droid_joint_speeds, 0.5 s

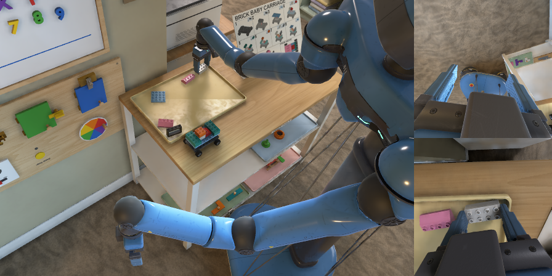R joints 68 46 44 0 -90 -17, 302 -776 32, 0 0 -100, -78 -63 0, 63. L joints -11 40 75 0 -115 11, 635 110 141, 0 0 -100, 0 -100 0, 94. Torso joints 615. Base. Camera 568 489 1155, -16 -59 -79, -98 15 8

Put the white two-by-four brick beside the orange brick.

[0.00, 0.00, 0.03, 0.00, -0.04, 0.00, 0.44, 0.00, 0.00, 0.00, 0.00, 0.00, 0.00, 0.00, 0.000, 0.000, 0.000, 0.000]
